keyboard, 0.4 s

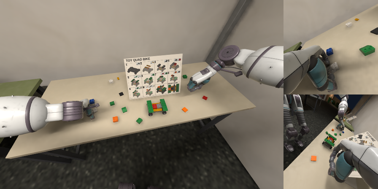R 347 477 428, 0 100 1, -99 0 -16, 0, tips 23 50 131, 30 65 134, 9 55 83. L -361 605 330, 0 100 1, 53 1 -85, 25, tips 25 -26 133, 25 -89 134, 8 -54 93. Base. Head 6 51. Camera 604, 0 77 63, 100 0 0

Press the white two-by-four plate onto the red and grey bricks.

R> thumb -1 -8 4 index -1 7 5 middle 0 0 -6 L> x7 thumb -1 -6 0 index 0 4 0
